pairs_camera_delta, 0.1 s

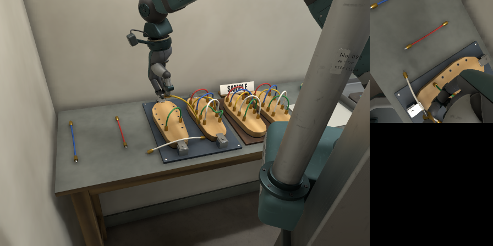R -46 -70 773, 41 91 -4, -35 20 91, 2, tips 17 34 107, 19 56 108, 7 45 63. Base. Camera 612, 6 -79 -61

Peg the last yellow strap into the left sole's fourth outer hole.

position x=+39 y=-1 z=+19 rotation rx=-0.3 ry=+3.4 rz=+2.5 grip=-2 thumb thumb_x=+1 thumb_y=+11 thumb_z=-5 index index_x=+2 index_y=-9 index_z=-6 middle middle_x=+0 middle_y=+0 middle_z=+0 | base forward=+0 left=+0 turn_left=+0.0
